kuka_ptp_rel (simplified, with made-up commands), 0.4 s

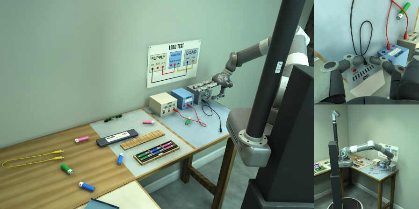R joints 27 67 44 77 -35 63 -113, 685 101 77, -11 44 -89, -21 87 45, 14, tips 0 -20 158, 30 125 157, 0 17 160, -30 123 159. Torso joints 835. Base. Camera -712 508 753, 88 -5 -47, -2 -100 6

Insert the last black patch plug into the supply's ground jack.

PTP_REL {A1 -6.01, A2 -16.41, A3 -9.84, A4 18.67, A5 5.12, A6 -20.20, A7 39.25}
GRIP(14.3)
SET_ring({ring_x 0.0, ring_y 0.9, ring_z -1.4})
